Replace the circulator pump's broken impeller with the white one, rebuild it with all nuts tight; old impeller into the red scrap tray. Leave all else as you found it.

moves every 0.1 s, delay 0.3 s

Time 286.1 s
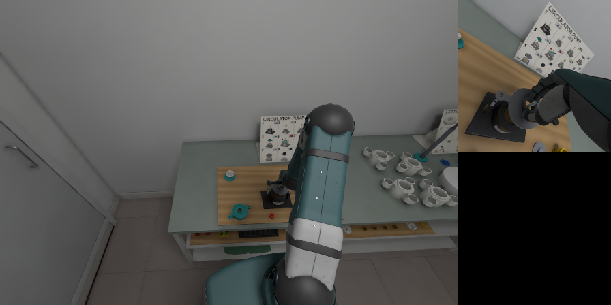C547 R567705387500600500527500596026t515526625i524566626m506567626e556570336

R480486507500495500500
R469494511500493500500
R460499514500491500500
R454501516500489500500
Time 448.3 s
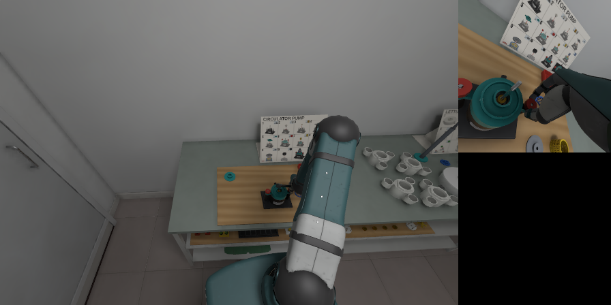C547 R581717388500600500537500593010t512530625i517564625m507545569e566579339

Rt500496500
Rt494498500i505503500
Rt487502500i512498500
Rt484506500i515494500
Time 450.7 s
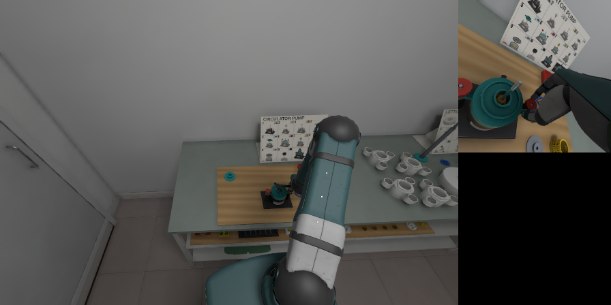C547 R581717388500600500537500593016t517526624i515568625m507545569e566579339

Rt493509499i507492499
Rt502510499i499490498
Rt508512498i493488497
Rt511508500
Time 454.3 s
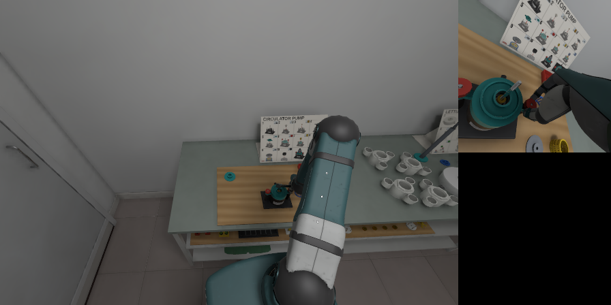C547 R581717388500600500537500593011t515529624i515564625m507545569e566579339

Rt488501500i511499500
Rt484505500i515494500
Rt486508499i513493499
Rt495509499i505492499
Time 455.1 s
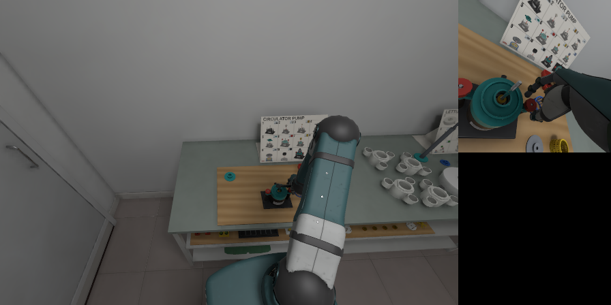C547 R581717388500600500537500593005t499533624i531561625m507545569e566579339

Rt511507499
Rt511507498i495493497
Rt512508498i494493497
Rt512509497i493493497
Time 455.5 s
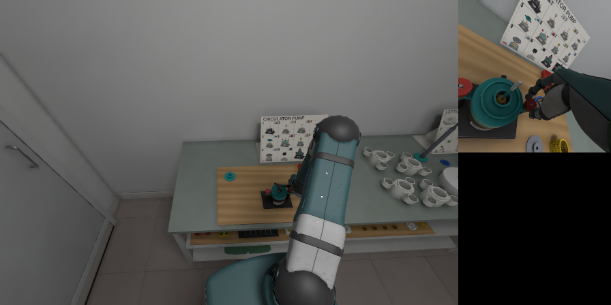C547 R581717388500600500537500593003t502534624i527559625m507545569e566579339

Rt512510497i493492497
Rt511511496
Rt509512496
Rt505500500i498501500
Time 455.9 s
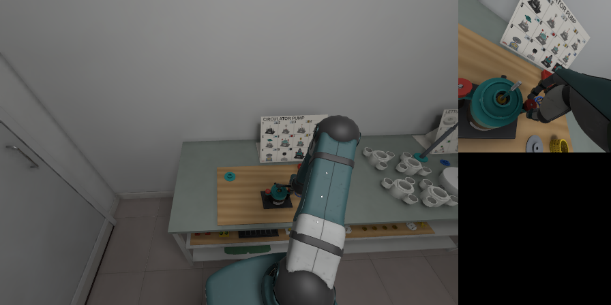C547 R581717388500600500537500593009t508530625i521563626m507545569e566579339

Rt503497500i498504500
Rt502495500i498505500
Rt498496499i501504499
Rt491499500i508501500
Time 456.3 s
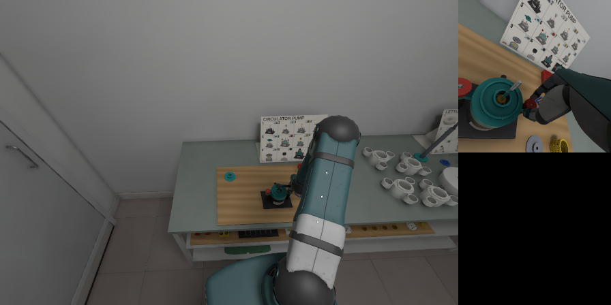C547 R581717388500600500537500593012t515529624i516565626m507545569e566579339

Rt485504500i514496500
Rt484508500i515493500
Rt491509499i509492499
Rt500510499i500490498
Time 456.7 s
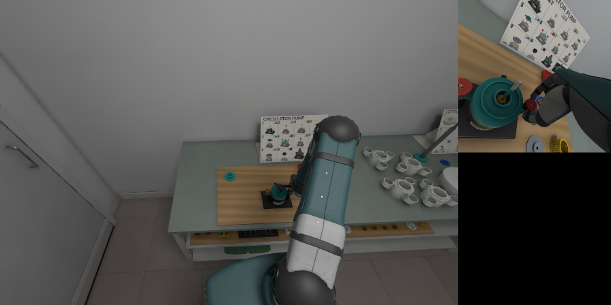C547 R581717388500600500537500593017t511525624i519569625m507545569e566579339

Rt508512499i495488498
Rt509512499i493488497
Rt510507500i495493498
Rt511507499i495494497
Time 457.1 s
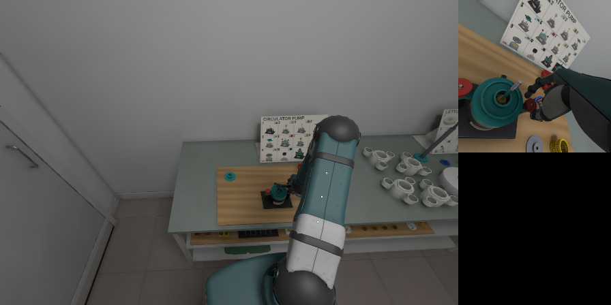C547 R581717388500600500537500593003t500535624i530559624m507545569e566579339

Ri495494497
Rt512507498i494493497
Rt512508497i493493497
Rt512509497i493492497
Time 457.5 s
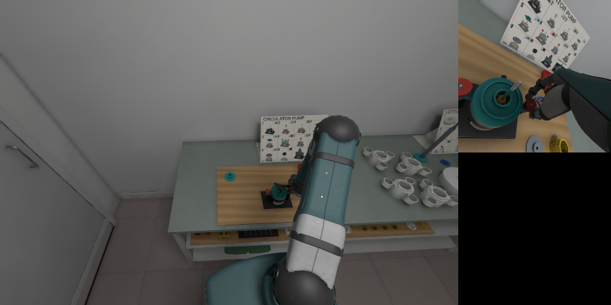C547 R581717388500600500537500593004t502534624i527559625m507545569e566579339

Rt512511496i495491496
Rt510512496i497490497
hold
Rt503498500i498502500
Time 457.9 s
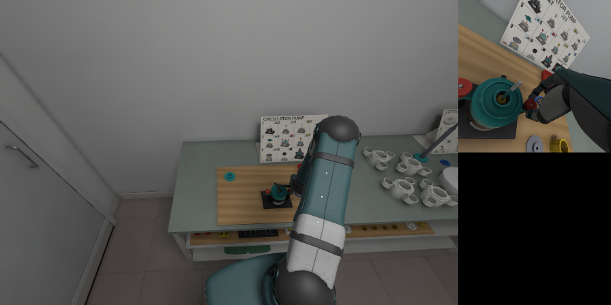C547 R581717388500600500537500593010t510530624i519563625m507545569e566579339

Rt502495500i498505500
Rt500495500i499505500
Rt494498500i505503500
Rt487502500i512498500
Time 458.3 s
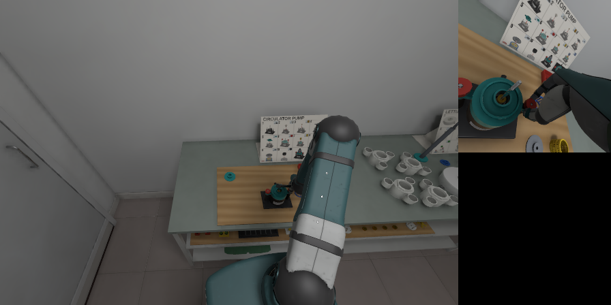C547 R581717388500600500537500593012t515529624i515566625m507545569e566579339

Rt484507500i515493500
Rt488508500i512492500
Rt497509500i504491499
Rt505511499i497489498
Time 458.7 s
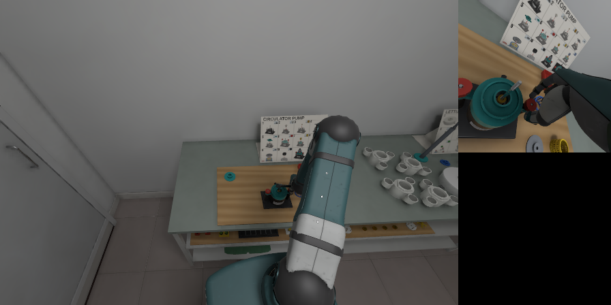C547 R581717388500600500537500593016t507526624i523568626m507545569e566579339

Rt509512499i493488497
Rt510508499i494492497
Rt510507499i495493497
Rt511507499i495494497
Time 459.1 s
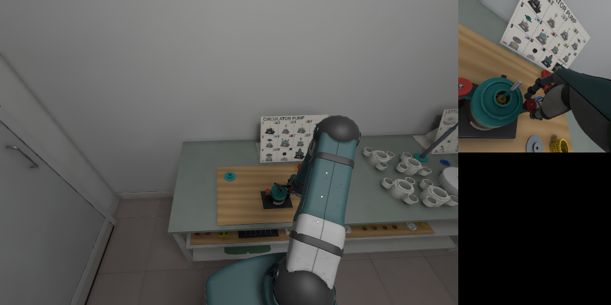C547 R581717388500600500537500593001t500535624i529558625m507545569e566579339

Rt512507498i495494497
Rt512508497i494493497
Rt512509497i493492497
Rt512510497i494491497
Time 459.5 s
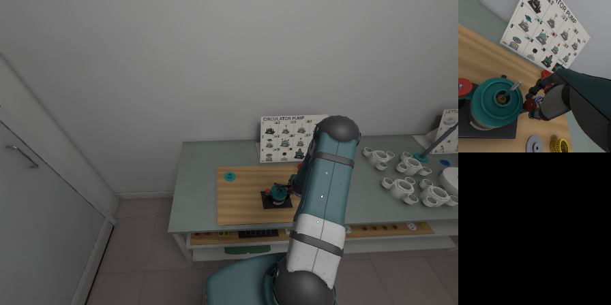C547 R581717388500600500537500593005t503533625i526560625m507545569e566579339

Ri495490497
Rt509512496
Rt504500499i498502500
Rt502496499i499504500
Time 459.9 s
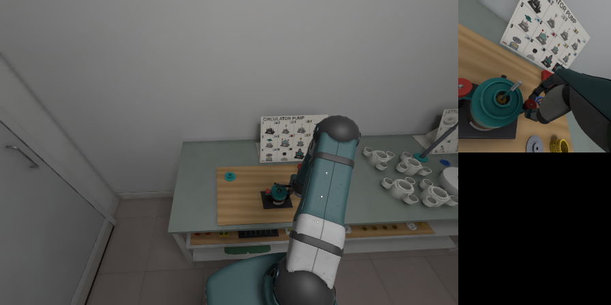C547 R581717388500600500537500593010t511529625i518564626m507545569e566579339

Rt501496500i499505500
Rt497497500i503503500
Rt489500500i509500500
Rt484505500i514495500
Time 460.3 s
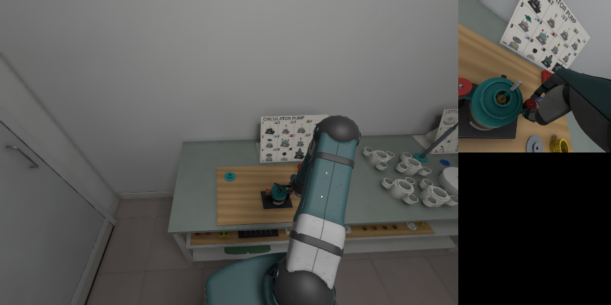C547 R581717388500600500537500593014t516527624i515567626m507545569e566579339

Rt485508500i514493500
Rt493509500i507492499
Rt502510499i499490498
Rt509512499i494488497
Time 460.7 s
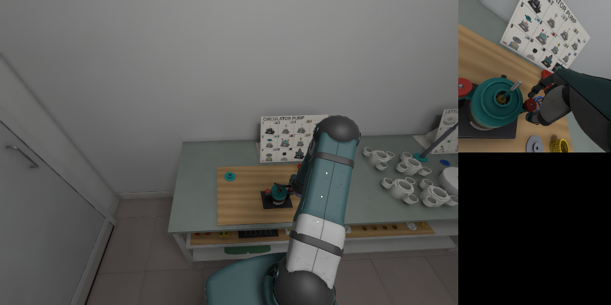C547 R581717388500600500537500593013t503528624i526566626m507545569e566579339

Rt511508500i494491498
Rt510507500i495493498
Rt510507499
Rt511508498i495493497
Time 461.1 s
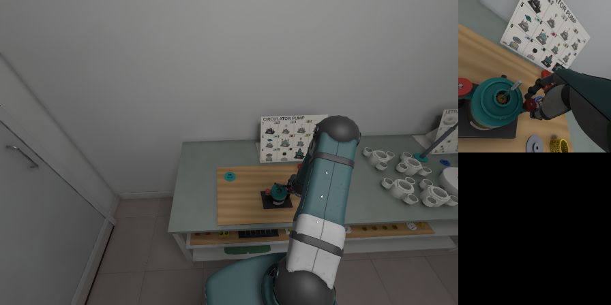C547 R581717388500600500537500593001t501535624i528558625m507545569e566579339

Rt512508497i494493496
Rt512508497i493493496
Rt512510496i493492496
Rt511511497i494491497
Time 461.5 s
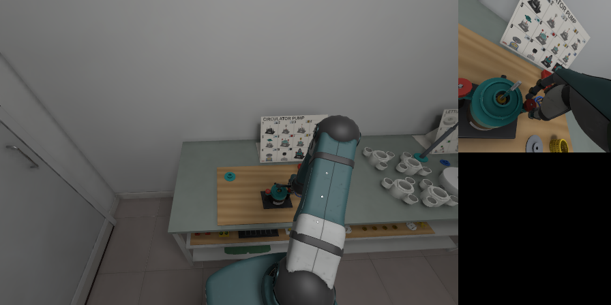C547 R581717388500600500537500593005t504533625i526560626m507545569e566579339

Rt510512496
Rt505500499i498501500
Rt503497499i499503500
Rt502495500i500505500
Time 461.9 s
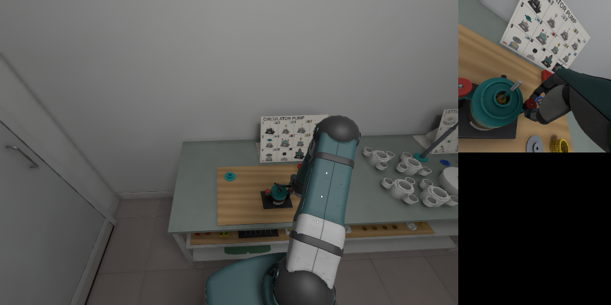C547 R581717388500600500537500593010t513530624i516564625m507545569e566580339

Rt499496500i501504500
Rt492499500i507501500
Rt486503500i513497500
Rt484507500i515493500
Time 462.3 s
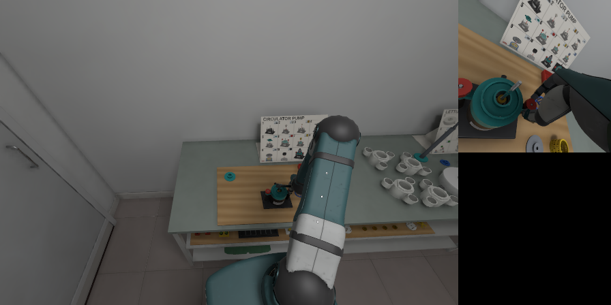C547 R581717388500600500537500593016t516526624i515568625m507545569e566579339

Rt489508500i510492500
Rt498510500i502491499
Rt506512499i495489497
Rt510512499i493488497
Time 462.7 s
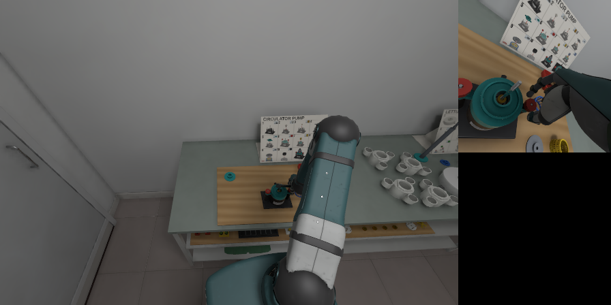C547 R581717388500600500537500593011t501529624i529565626m507545569e566579339

Rt510507500i495493498
Rt510506499i495493498
Rt511507498i495494497
Rt511507498i494493497
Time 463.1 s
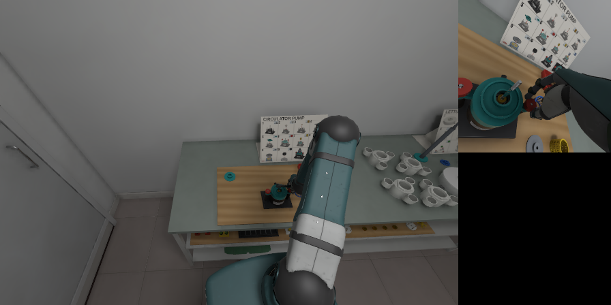C547 R581717388500600500537500593001t501536624i528558625m507545569e566579339

Rt512508497i494493496
Rt512509497i493492497
Rt512511497i494491497
Rt511512497
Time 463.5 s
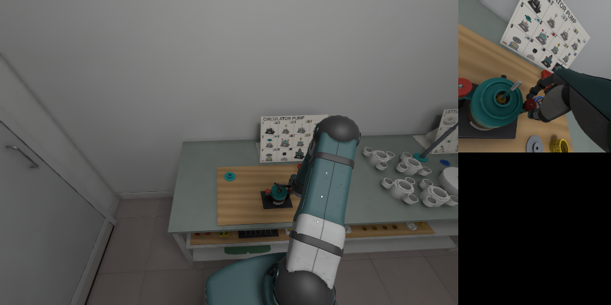C547 R581717388500600500537500593006t505532624i524561625m507545569e566579339

hold
Rt503510497i500491497
Rt502502498i499498499
Rt502496499i499505500
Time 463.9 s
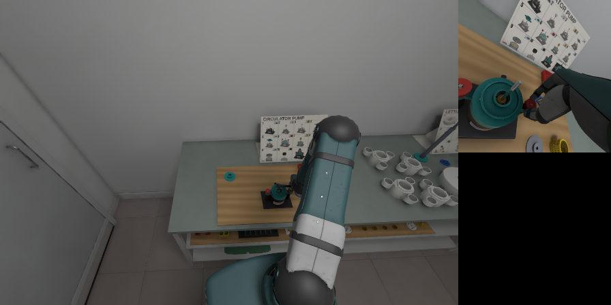C547 R581717388500600500537500593010t514530625i516564626m507545569e566579339

Rt502495500
hold
Rt500498500
Rt499499500
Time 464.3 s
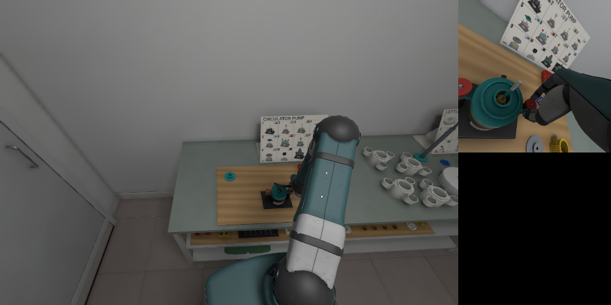C547 R581717388500600500537500593014t516527624i515567625m507545569e566580339

Rt500501500
Rt499500500m500500501
Rm499500502
Rt499499500
Rm499500502
R500502500m500500502
R500503500
Rm500499501
Rm500499501
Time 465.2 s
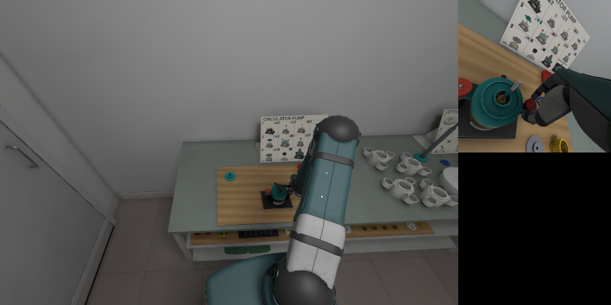C547 R581717388500600500537500593018t515524624i515570626m506545571e566579339

hold
Rm500499501
Rt500504500i500494500m500500501
hold
Rt500504500i500494500
Rt500504500i500498499
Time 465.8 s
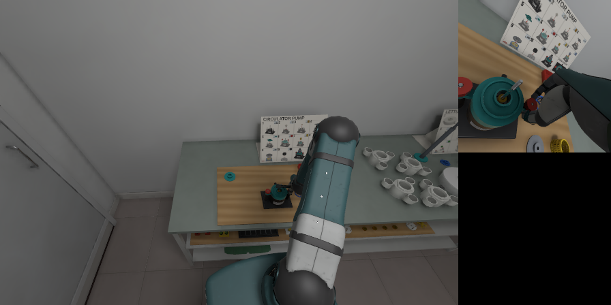C547 R581718388500600500537500593018t515524624i515570626m506544573e566580340

Rt500501500
Rt500504499i501492498
Rt501509498i502486497m500500497
Rt501514496i503482495
Rt501514496m500500497
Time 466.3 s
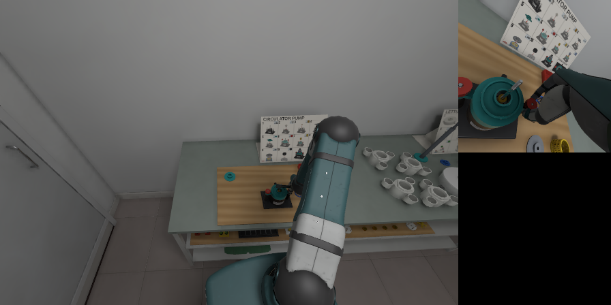C547 R581718388500600500537500593012t515528624i515565625m506544574e566580340

Rt501515496i503483495m500500497
Rm500500497
Rm500500497
R500500500m500500497
Rt501513496i502488496m500500501
Rt500499500i500502500m500500504
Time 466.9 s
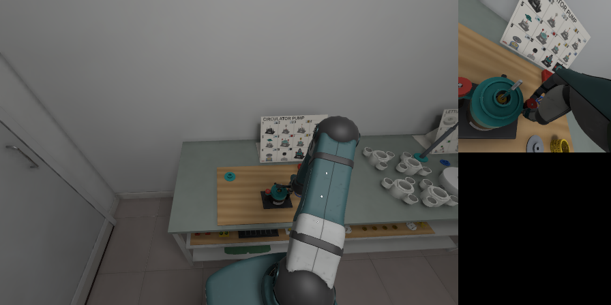C547 R581718388500600500537500593010t515529624i516564626m506544570e566580340

Rt499495500i500505500m500500505
Rt495496500i505503500
Rt489500500i511500500m500501503
Rt486505500i514495500
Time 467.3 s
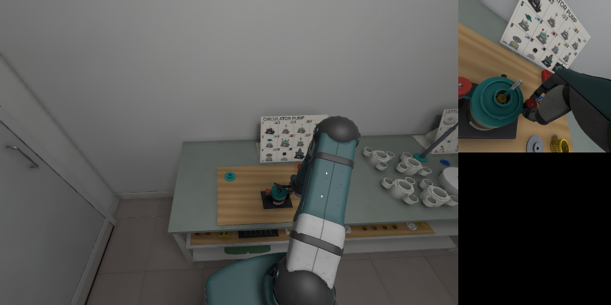C547 R582718388500600500537500593011t515528624i516565626m506544570e566580340

Rt487507500i511493500m500500502
Rt496509500i504491499m500500502
Rt506513499i496487497
Rt513516498i492484495
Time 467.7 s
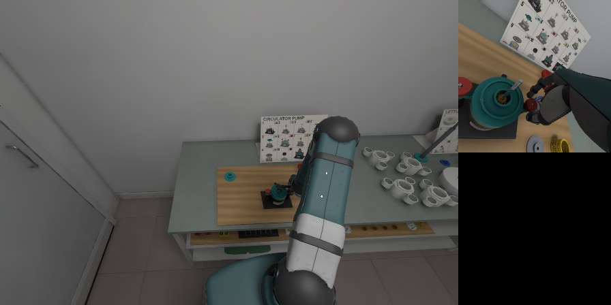C547 R581718388500600500537500593012t503528624i528565626m506545574e566580340

Rt515511499i493488496
Rm500500501
Rt514511498i493489496
Rt513512496i493488495
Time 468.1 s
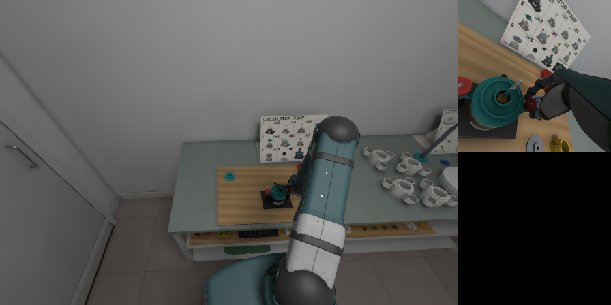C547 R581718388500600500537500593001t502535624i529557625m506545575e566580340

Rt513514495i493488494
Rt513516494i494487494
Rt512517494i494486494
hold
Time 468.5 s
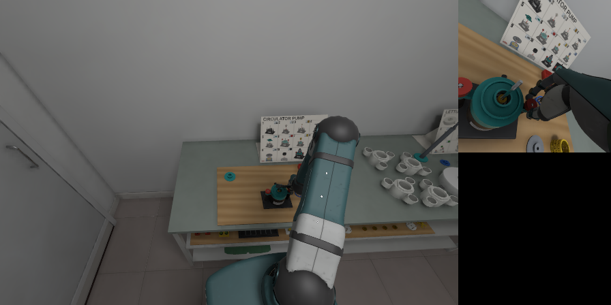C547 R581718388500600500537500593006t507530625i525559626m506544576e566580340

Rt508519494
Rt501500499i498501500
Rt499497499i498504500
Rt498495499i498506500
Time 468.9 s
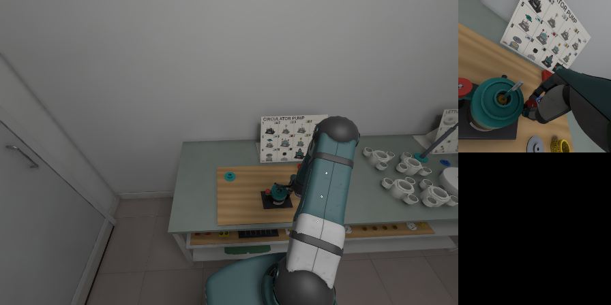C547 R581718388500600500537500593010t517529625i517562626m506544576e566580340

Rt496497500i502504500
Rt490499500i508501500
Rt485504500i514496500
Rt484508500i514493500
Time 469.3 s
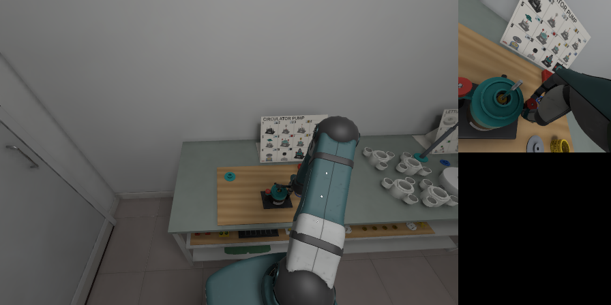C547 R581718388500600500537500593015t517526624i515567626m506545576e566580340

Rt491509500i508492500
Rt502512499i499489498
Rt511515498i493484496
Rt513516497i492484494
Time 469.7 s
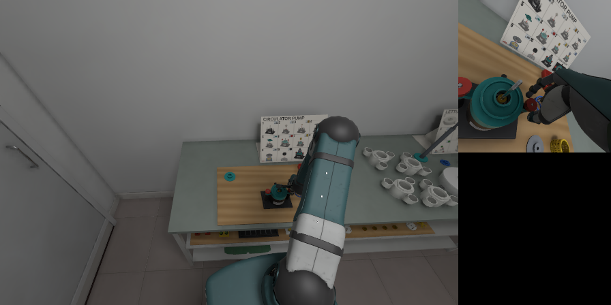C547 R582718388500600500537500593010t501529624i530563626m506545576e566580340

Rt514510499i493488496
Rt514510498i493489495
Rt515511497
Rt514513496i493488494
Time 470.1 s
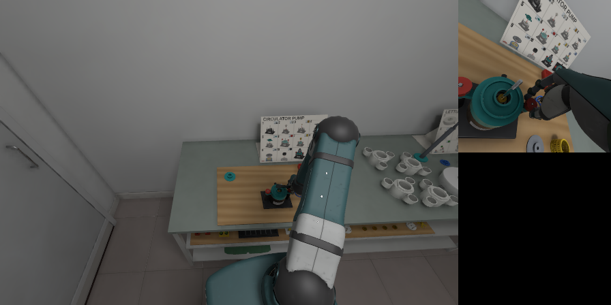C547 R581718388500600500537500593001t502535624i529557626m506545576e566580340

Rt514515495
Rt513516494i494486494
Ri495485494
Rt509518494
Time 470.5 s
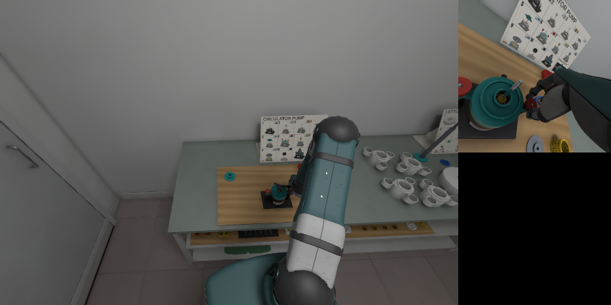C547 R581718388500600500537500593007t508530625i524561626m506545576e566580340

Rt507519494i499483495
Rt500499499i499502500
Rt499495499i500505500
Rt497495500
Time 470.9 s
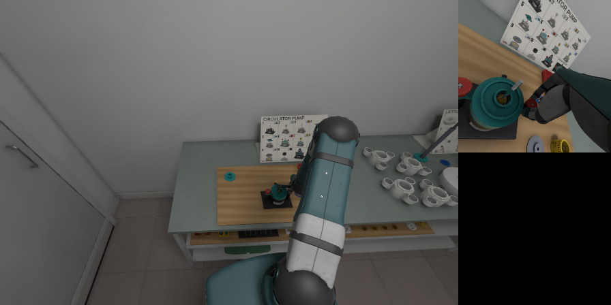C547 R581718388500600500537500593010t518529625i515563626m506545576e566580340

Rt492498500i506502500
Rt486502500i512498500
Rt484507500i515494500
Rt488508500i511493500
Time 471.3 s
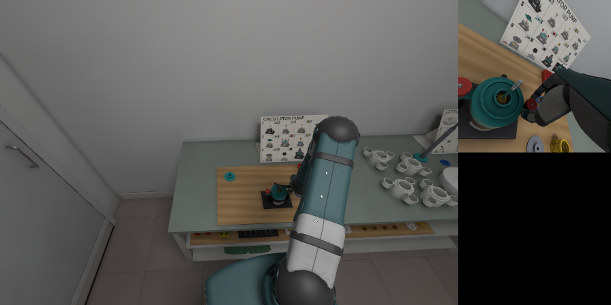C547 R581718388500600500537500593016t517525624i515567626m506545576e566580340

Rt498510500i503491499
Rt508514499i495486497
Rt512516498i491483495
Rt514511499i493488496
